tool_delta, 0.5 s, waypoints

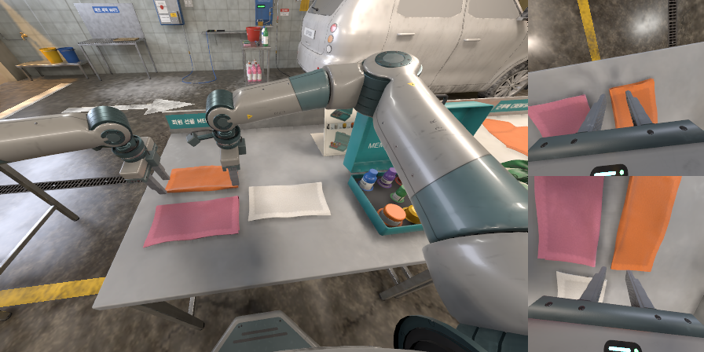R -100 429 431, -3 98 19, -15 -20 97, 46. L -349 454 414, -2 98 22, -9 -22 97, 46. Base. Head -7 45. Camera 1350, 0 71 71, 100 0 0

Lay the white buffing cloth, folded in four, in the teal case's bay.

R432471484509507432500 L554474422511501488500 B500500500
